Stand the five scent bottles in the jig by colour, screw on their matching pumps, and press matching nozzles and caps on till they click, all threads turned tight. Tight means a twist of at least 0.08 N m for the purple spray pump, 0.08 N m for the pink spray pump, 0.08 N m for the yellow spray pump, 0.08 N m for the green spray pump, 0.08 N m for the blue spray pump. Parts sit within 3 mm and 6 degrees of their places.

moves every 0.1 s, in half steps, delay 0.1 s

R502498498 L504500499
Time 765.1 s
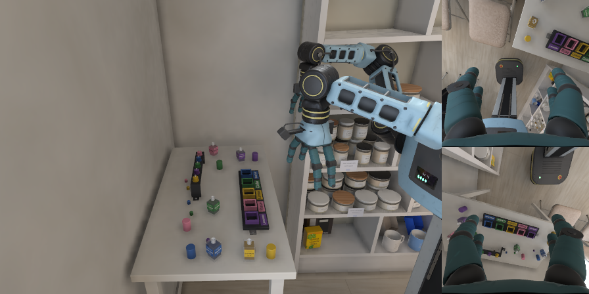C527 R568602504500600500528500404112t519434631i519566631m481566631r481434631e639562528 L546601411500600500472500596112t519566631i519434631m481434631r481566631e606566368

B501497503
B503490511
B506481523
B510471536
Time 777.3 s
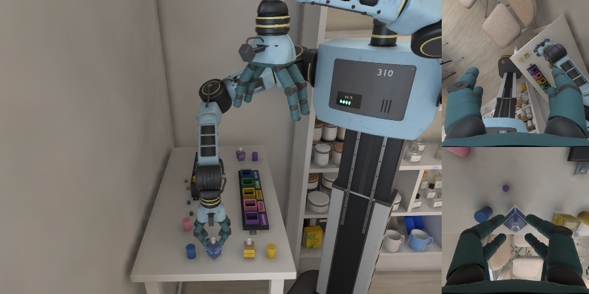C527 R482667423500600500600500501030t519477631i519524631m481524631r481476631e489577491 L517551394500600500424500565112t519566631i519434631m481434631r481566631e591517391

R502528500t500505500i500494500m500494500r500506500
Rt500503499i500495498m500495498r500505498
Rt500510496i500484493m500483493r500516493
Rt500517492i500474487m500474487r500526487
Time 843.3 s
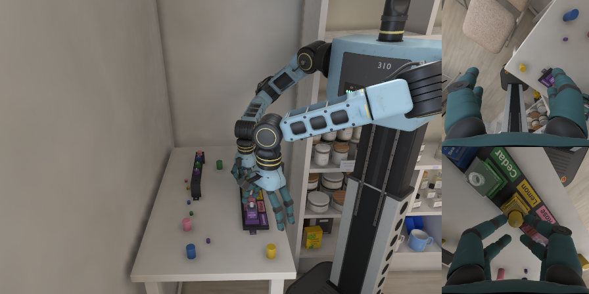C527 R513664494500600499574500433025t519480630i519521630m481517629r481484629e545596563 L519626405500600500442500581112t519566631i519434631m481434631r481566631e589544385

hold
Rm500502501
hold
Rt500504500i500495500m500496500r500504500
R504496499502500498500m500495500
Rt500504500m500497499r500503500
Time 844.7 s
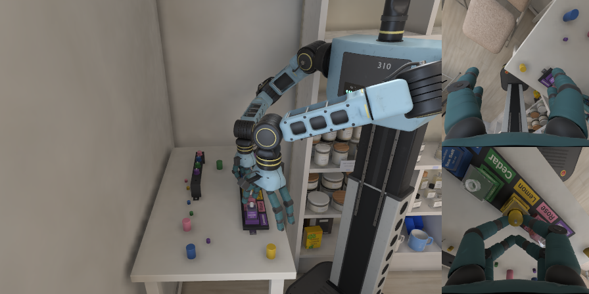C527 R513664495500600500560500420014t517485629i519516630m481504626r481495626e546597563 L519626405500600500442500581112t519566631i519434631m481434631r481566631e589544385

R498500512502586500500t501523489i500464478m500477485r500523485
R500500510500564500500t500511495i500481491m500487493r500513493
R503502507500536500500t499499501i500502501m500500499r500500499
Rt500496501i500506501m500502500r500498500
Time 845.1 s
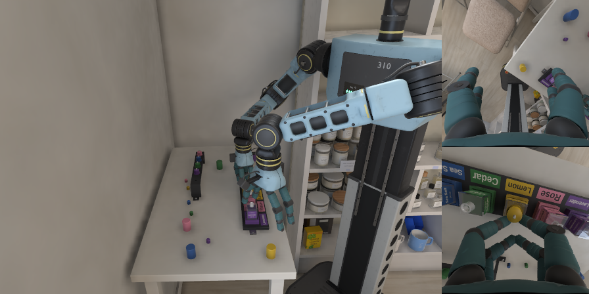C527 R511664497500600500519500402010t518486629i519512630m481505626r481494626e551601562 L519626405500600500441500581112t519566631i519434631m481434631r481566631e589544385

Rt500494501i500507501m500504500r500496500
Rt500496500i500505500
hold
R502498498m500504501r500496501
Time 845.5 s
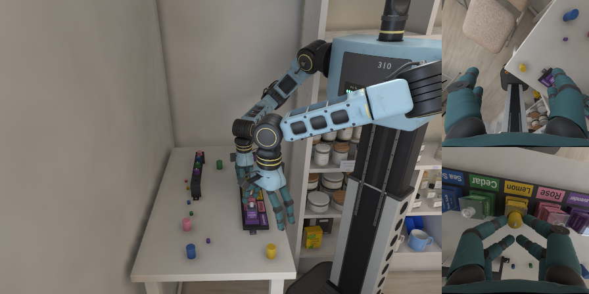C527 R512665497500600500515500401023t517481630i519519630m481509627r481491627e552602562 L519626405500600500442500581112t519566631i519434631m481434631r481566631e589544385

Ri500502500m500508502r500493502
Rt501498501m500510503r500491503
Rm500509503r500491503
Rt501498501m500507502
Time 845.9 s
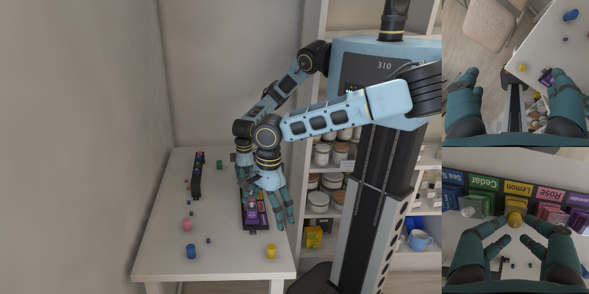C527 R512664497500600500515500401026t518479630i519521630m481518629r481482629e552602562 L519626405500600500442500581112t519566631i519434631m481434631r481566631e589544385

Ri500501501m500504502r500496502
Rr500497501
hold
R502496500t500499500m500501500
R502480500
